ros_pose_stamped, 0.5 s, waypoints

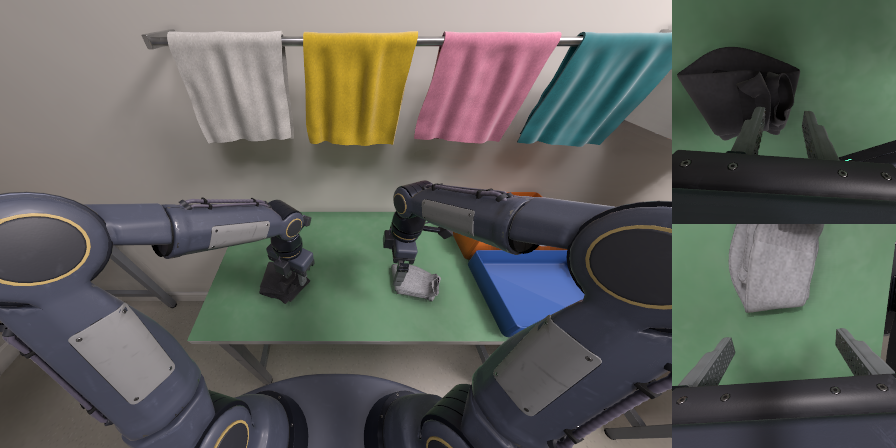R 414 -163 108, 0 0 -100, -100 9 0, 110. L 391 114 73, 0 0 -100, -47 -88 0, 40. Base. Head 0 45. Camera 53 0 622, 71 0 -71, 0 -100 0
right_pose: {position: {x: 0.4143, y: -0.1627, z: 0.1079}, orientation: {x: 0.676, y: -0.737, z: 0.000, w: 0.000}}
right_gripper: {position: 0.1097}
left_pose: {position: {x: 0.3905, y: 0.1141, z: 0.0731}, orientation: {x: -0.970, y: 0.245, z: -0.001, w: 0.001}}
left_gripper: {position: 0.0400}
base: {forward: 0.0000, left: 0.0000, turn_left: 0.000}
head: {pan: 0.001, tilt: 0.786}

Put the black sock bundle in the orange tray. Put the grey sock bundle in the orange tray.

right_pose: {position: {x: 0.4152, y: -0.1741, z: 0.1016}, orientation: {x: 0.665, y: -0.747, z: 0.000, w: 0.001}}
right_gripper: {position: 0.1057}
left_pose: {position: {x: 0.3954, y: 0.1237, z: 0.0720}, orientation: {x: -0.940, y: 0.342, z: 0.000, w: 0.001}}
left_gripper: {position: 0.0500}
base: {forward: -0.0001, left: 0.0001, turn_left: 0.000}
